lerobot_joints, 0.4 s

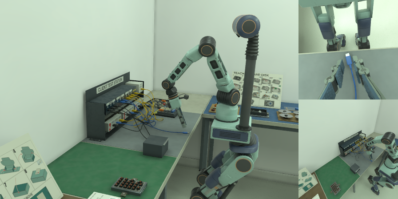R joints -57 29 -55 128 22 60 154, 288 41 871, -37 -8 -92, -20 98 0, 25. Torso joints 294. Base. Camera -86 1823 1536, 31 -91 -27, -94 -33 2
{"j1.pos": -57.3, "j2.pos": 28.5, "j3.pos": -55.1, "j4.pos": 127.9, "j5.pos": 22.2, "j6.pos": 60.5, "j7.pos": 154.3, "grip.pos": 18, "t1.pos": 294.0, "forward.pos": 0.0, "left.pos": 0.0, "turn_left.pos": 0.0}

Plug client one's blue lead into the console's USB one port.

{"j1.pos": -56.4, "j2.pos": 29.6, "j3.pos": -54.1, "j4.pos": 128.1, "j5.pos": 23.1, "j6.pos": 59.4, "j7.pos": 153.3, "grip.pos": 18, "t1.pos": 293.9, "forward.pos": 0.1, "left.pos": 0.0, "turn_left.pos": 0.0}
